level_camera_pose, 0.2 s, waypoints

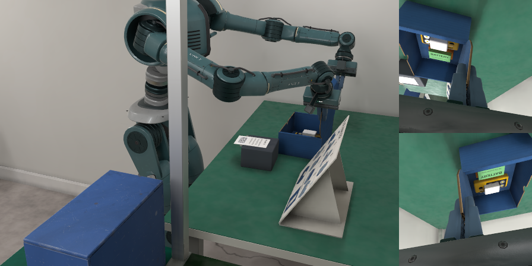R 416 572 1508, 22 85 48, -91 0 42, 2. L 541 574 1788, -21 85 -49, 92 0 -40, 2. Base. Camera 753, 0 39 92, 100 0 0
R604643627522585548409500542002 L635643697479585451592500460002 B500500500

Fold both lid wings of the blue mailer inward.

R603643628527585546413501549000 L634643697485585449596499471000
